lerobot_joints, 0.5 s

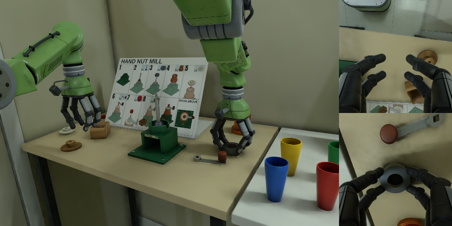R joints -7 46 12 16 154 88 82, 644 -131 823, 0 0 -100, 20 98 0, 39, tips 19 -28 146, 18 27 146, -18 27 146, -18 -28 146. L joints 13 -10 48 72 55 -140 -49, 475 287 909, 0 0 -100, 1 100 0, 35, tips 18 26 147, 18 -25 147, -18 -26 147, -18 26 147. Torso joints 786. Base. Camera -73 -294 1160, 85 44 -30, 44 -90 -6
{"right_j1.pos": -6.6, "right_j2.pos": 45.9, "right_j3.pos": 11.7, "right_j4.pos": 16.5, "right_j5.pos": 154.5, "right_j6.pos": 88.0, "right_j7.pos": 82.5, "right_grip.pos": 31, "right_thumb_x.pos": 18.8, "right_thumb_y.pos": -27.6, "right_thumb_z.pos": 146.5, "right_index_x.pos": 18.4, "right_index_y.pos": 27.2, "right_index_z.pos": 146.4, "right_middle_x.pos": -18.4, "right_middle_y.pos": 27.0, "right_middle_z.pos": 146.2, "right_ring_x.pos": -18.4, "right_ring_y.pos": -27.7, "right_ring_z.pos": 146.2, "left_j1.pos": 12.9, "left_j2.pos": -10.2, "left_j3.pos": 47.7, "left_j4.pos": 71.8, "left_j5.pos": 54.5, "left_j6.pos": -140.4, "left_j7.pos": -49.3, "left_grip.pos": 28, "left_thumb_x.pos": 18.4, "left_thumb_y.pos": 25.8, "left_thumb_z.pos": 146.6, "left_index_x.pos": 18.4, "left_index_y.pos": -25.5, "left_index_z.pos": 147.1, "left_middle_x.pos": -18.4, "left_middle_y.pos": -25.8, "left_middle_z.pos": 147.0, "left_ring_x.pos": -18.4, "left_ring_y.pos": 25.6, "left_ring_z.pos": 146.9, "t1.pos": 785.7, "forward.pos": 0.0, "left.pos": 0.0, "turn_left.pos": 0.0}

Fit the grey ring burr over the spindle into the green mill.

{"right_j1.pos": -6.7, "right_j2.pos": 45.9, "right_j3.pos": 11.8, "right_j4.pos": 16.5, "right_j5.pos": 154.4, "right_j6.pos": 88.0, "right_j7.pos": 82.5, "right_grip.pos": 19, "right_thumb_x.pos": 18.5, "right_thumb_y.pos": -14.8, "right_thumb_z.pos": 142.9, "right_index_x.pos": 18.4, "right_index_y.pos": 8.8, "right_index_z.pos": 141.1, "right_middle_x.pos": -18.4, "right_middle_y.pos": 9.7, "right_middle_z.pos": 140.6, "right_ring_x.pos": -18.4, "right_ring_y.pos": -9.9, "right_ring_z.pos": 140.8, "left_j1.pos": 18.0, "left_j2.pos": -11.5, "left_j3.pos": 43.6, "left_j4.pos": 75.0, "left_j5.pos": 51.4, "left_j6.pos": -136.4, "left_j7.pos": -58.3, "left_grip.pos": 28, "left_thumb_x.pos": 18.4, "left_thumb_y.pos": 25.9, "left_thumb_z.pos": 146.6, "left_index_x.pos": 18.4, "left_index_y.pos": -25.1, "left_index_z.pos": 147.0, "left_middle_x.pos": -18.4, "left_middle_y.pos": -26.4, "left_middle_z.pos": 147.0, "left_ring_x.pos": -18.4, "left_ring_y.pos": 25.1, "left_ring_z.pos": 146.8, "t1.pos": 785.8, "forward.pos": 0.0, "left.pos": 0.0, "turn_left.pos": 0.0}
